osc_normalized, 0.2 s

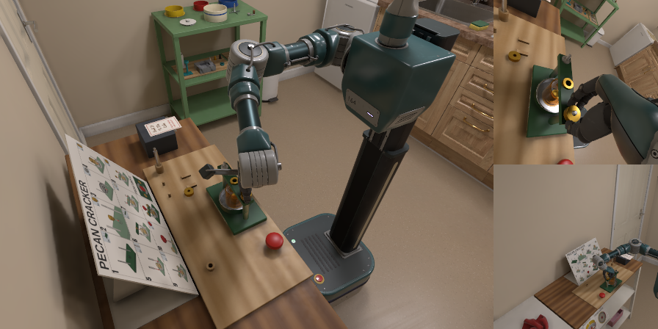R 493 65 132, 1 0 -100, -41 -91 -1, 22, tips 14 27 124, 25 64 126, 6 65 125, -10 43 56, -22 42 50. Base. Camera 728 528 746, -32 -64 -70, -90 44 2

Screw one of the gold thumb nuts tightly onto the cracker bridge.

[-0.003, 0.003, 0.002, 0.008, 0.004, -0.620, 0.85, 0.007, 0.005, 0.000, 0.000, 0.000, 0.000, 0.000, 0.000, 0.000, 0.000, 0.000, 0.000, 0.000, 0.000, 0.000, 0.000, 0.000, 0.000]
